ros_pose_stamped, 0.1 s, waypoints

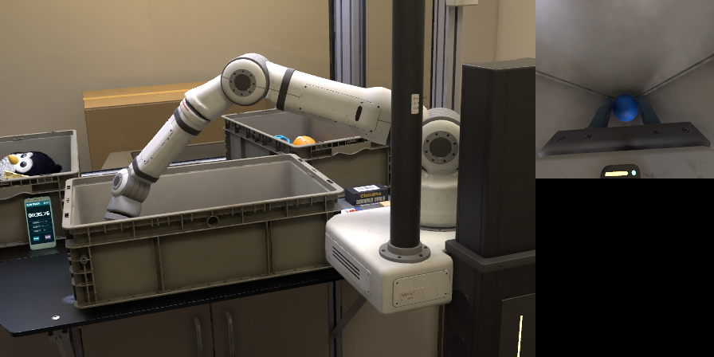R 308 672 37, -39 42 -82, -73 -69 -1, 46. Base. Camera -1005 674 626, 92 -27 -28, -30 -95 -5
pose: {position: {x: 0.3076, y: 0.6719, z: 0.0368}, orientation: {x: -0.877, y: 0.376, z: 0.273, w: 0.121}}
gripper: {position: 0.0463}
base: {forward: 0.0000, left: 0.0000, turn_left: 0.000}

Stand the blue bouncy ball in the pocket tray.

pose: {position: {x: 0.3214, y: 0.6498, z: 0.0914}, orientation: {x: -0.878, y: 0.374, z: 0.273, w: 0.121}}
gripper: {position: 0.0407}
base: {forward: -0.0001, left: 0.0000, turn_left: 0.000}
